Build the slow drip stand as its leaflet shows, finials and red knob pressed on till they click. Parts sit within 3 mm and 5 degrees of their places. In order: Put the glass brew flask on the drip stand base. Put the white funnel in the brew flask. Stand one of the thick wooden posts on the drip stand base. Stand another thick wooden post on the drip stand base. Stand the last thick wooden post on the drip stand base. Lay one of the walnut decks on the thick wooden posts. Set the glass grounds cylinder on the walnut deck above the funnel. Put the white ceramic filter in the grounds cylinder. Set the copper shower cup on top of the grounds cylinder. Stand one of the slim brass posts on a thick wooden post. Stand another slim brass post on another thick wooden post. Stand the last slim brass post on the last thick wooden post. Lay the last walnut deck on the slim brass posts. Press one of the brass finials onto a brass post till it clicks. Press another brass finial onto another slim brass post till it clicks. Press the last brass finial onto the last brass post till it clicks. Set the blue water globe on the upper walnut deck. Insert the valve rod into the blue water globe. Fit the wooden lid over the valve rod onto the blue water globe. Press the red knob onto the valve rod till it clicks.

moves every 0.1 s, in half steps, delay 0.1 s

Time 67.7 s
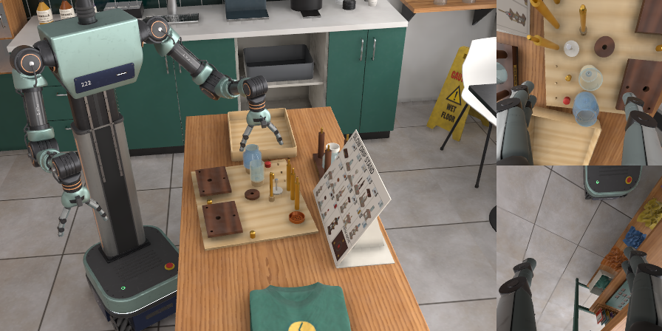C534 R351777594500600500583500556126t500425646i512574647m488574647e307743656 L500760684511599493403510477126t500576646i512426646m488426647e453728754

L411532496485502485500
L400542494491502495500
L401544493495502502500
L399548492496502503500
L404548495498504503500
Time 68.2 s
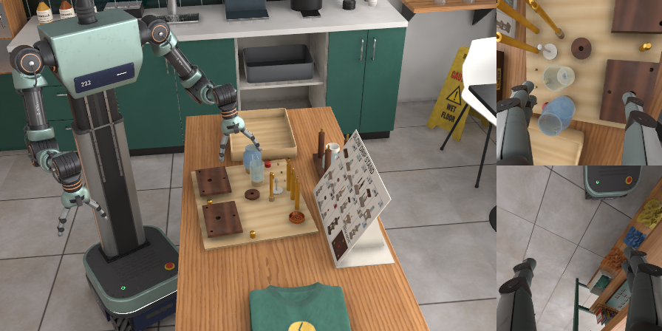C534 R351777594500600500583500556126t500425646i512574647m488574647e307743656 L479769682520597483404516478126t500576646i512426646m488426647e437738760

L410550493505504512500
L417552492513502519500
L438548493519502520500
L459546495523502520500
L478544499519500515500
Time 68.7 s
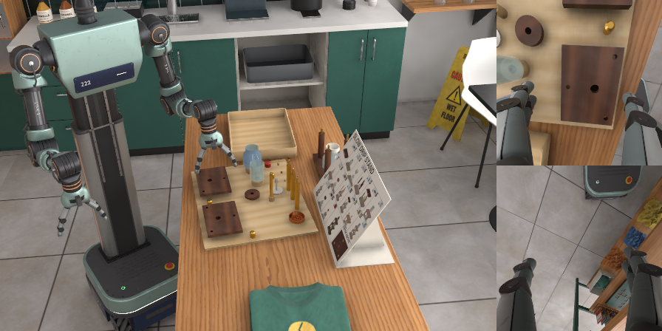C534 R351777594500600500583500556126t500425646i512574647m488574647e307743656 L456782680508599490402506481126t500576646i512426646m488426647e412746751

L488540500512500511500
L495522502
L497506501
hold
hold
